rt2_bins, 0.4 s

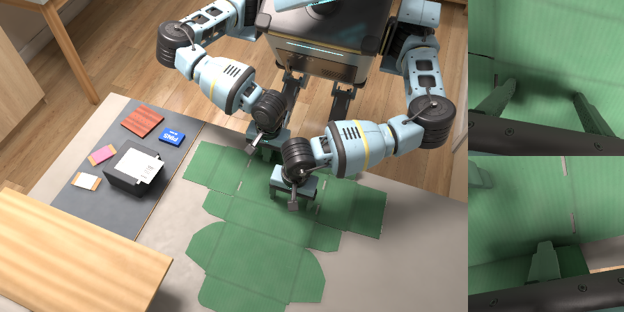R 480 -33 28, 0 0 -100, 2 -100 0, 0. L 584 73 15, 0 0 -100, 1 -100 0, 90. Base. Camera 1071 152 941, -51 -25 -83, -38 92 -5

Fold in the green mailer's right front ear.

0 165 77 137 128 128 128 255 128 128 128 128 128 128 46 128 128 128
